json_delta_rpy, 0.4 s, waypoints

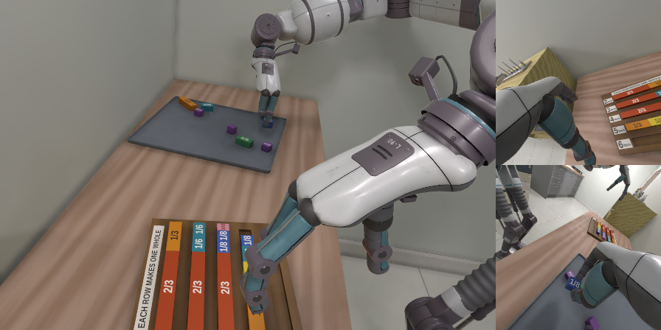R 538 -525 84, -1 0 -100, 12 99 0, 9, tips 22 37 153, 23 78 155, 9 56 81. L 650 233 262, 0 0 -100, -98 -18 0, 119, tips 22 14 152, 30 -130 154, 6 -130 154. Base. Camera 799 489 543, -19 -84 -51, -98 15 13

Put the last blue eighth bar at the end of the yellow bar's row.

{"right": {"position": {"x": 43.2, "y": 99.8, "z": -0.7}, "rotation": {"roll": 1.8, "pitch": -0.6, "yaw": -21.4}, "grip": 0.00, "thumb": {"thumb_x": 0.0, "thumb_y": 2.4, "thumb_z": -0.6}, "index": {"index_x": 0.1, "index_y": -3.2, "index_z": -1.1}, "middle": {"middle_x": 0.0, "middle_y": -0.2, "middle_z": -0.6}}, "left": {"position": {"x": -0.2, "y": 0.2, "z": 0.2}}}
